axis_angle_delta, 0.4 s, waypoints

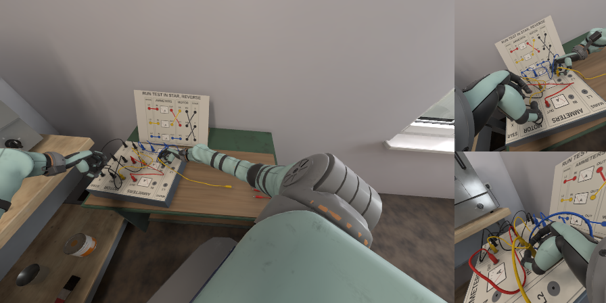R 584 -167 122, 19 91 -37, 98 -20 -1, 2, tips 14 29 90, 15 48 92, 6 38 53. L 584 3 238, -26 -27 -93, -72 69 0, 11, tips 14 -22 90, 14 -57 92, 6 -36 62. Base. Head -46 46. Camera 87 -59 698, 42 -50 -75, -72 -69 5

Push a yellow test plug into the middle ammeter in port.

right position: -0.2 0.2 -0.2; rotation: 1.00 0.07 0.00 8.2; gripper: 0.0; thumb: 0.1 0.5 -0.2; index: 0.1 -0.5 -0.2; middle: 0.0 0.0 0.0
left position: 0.0 0.0 0.0; gripper: 1.1; thumb: 0.0 0.0 0.0; index: 0.0 0.0 0.0; middle: 0.0 0.0 0.0
base: 0.0 0.0 0.0
head: 0.1 0.0
